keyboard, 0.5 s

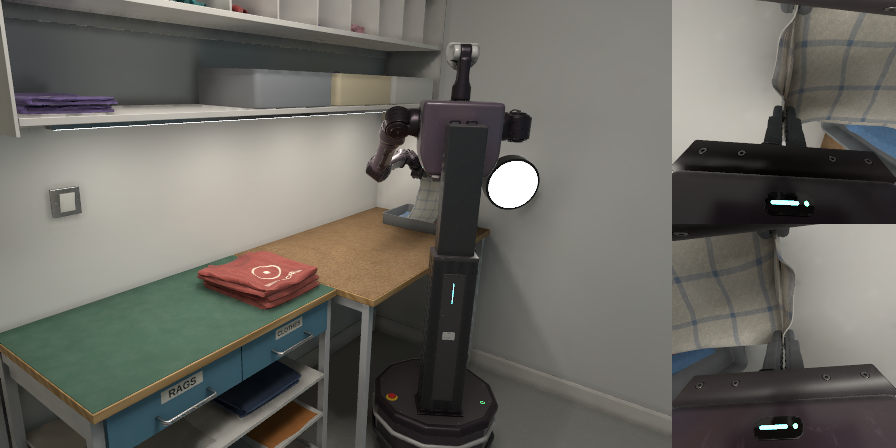R 578 462 2529, 49 50 71, 28 -86 41, 3. L 485 461 2594, 49 50 72, -28 87 -41, 4. Base. Camera 1517, 1 28 96, 100 -3 0

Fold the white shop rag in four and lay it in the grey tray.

R> d1 f5 w1 x2 L> d1 f5 w2 e1 x1
